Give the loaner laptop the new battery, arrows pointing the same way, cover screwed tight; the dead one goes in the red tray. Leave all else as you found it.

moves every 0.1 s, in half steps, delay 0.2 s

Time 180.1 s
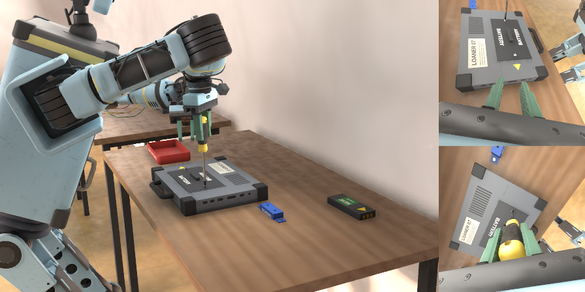C516 R485595612504600499463500407033e490523538 L466615684503565424400501496030e388585739

R500504500503380499500
R500504500501380498500
R500504500501380498500e505518493
R500504500501380498500
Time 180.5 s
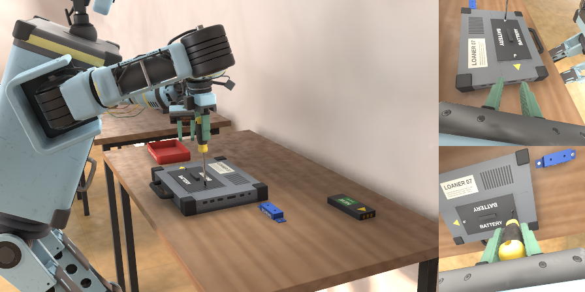C516 R485595612503600502557500418033e492529536 L466615684503565424400501496030e388585739

R500504500500382500500
R500504500500386500500
R500504500503388499500e504518495
R501504498503386499500
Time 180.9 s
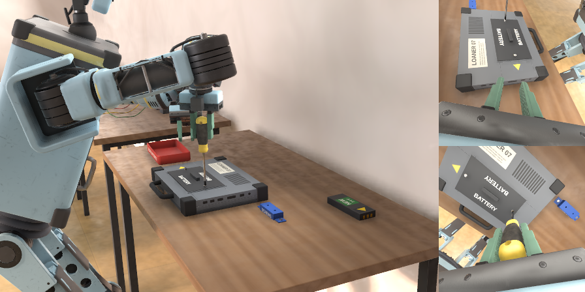C516 R484595612500600503598500481033e493532535 L466615684503565424400501496030e388585739

R501504498501384498500
R500504500501382498500
R501504498501382498500e503514503
R501504498503382499500
